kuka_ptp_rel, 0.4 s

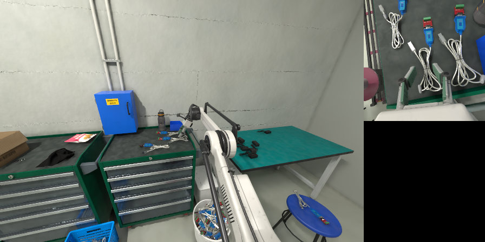R joints 7 68 92 29 91 88, 962 8 930, 4 48 -87, 100 -9 0, 46. Torso joints 222. Base. Head -12 23. Camera 71 180 1435, 90 -19 -39, -21 -98 0

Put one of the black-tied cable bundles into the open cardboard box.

PTP_REL {A1 -0.17, A2 1.42, A3 -0.33, A4 0.00, A5 -0.09, A6 0.15}
